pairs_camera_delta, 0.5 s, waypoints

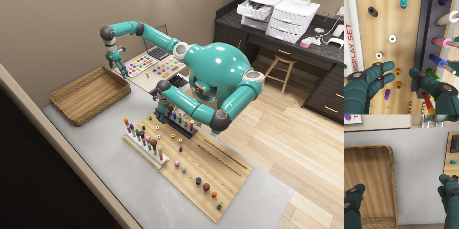R -332 -270 1140, 2 64 77, 74 51 -44, 126, tips 0 -75 146, 12 74 147, -12 74 147. L -35 23 1057, 2 65 76, 67 -57 47, 24, tips 0 22 145, 12 -20 147, -12 -20 147. Base. Camera 955, -2 -64 -76

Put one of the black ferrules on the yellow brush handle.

R: position x=+0 y=+0 z=+0 rotation rx=-0.1 ry=+0.0 rz=+0.0 index index_x=+0 index_y=+0 index_z=+0 middle middle_x=+0 middle_y=+0 middle_z=+0 | L: position x=-142 y=+38 z=+73 rotation rx=-0.3 ry=-0.3 rz=+0.3 grip=+1 thumb thumb_x=+0 thumb_y=+1 thumb_z=+0 index index_x=+0 index_y=+0 index_z=+0 middle middle_x=+0 middle_y=+0 middle_z=+0
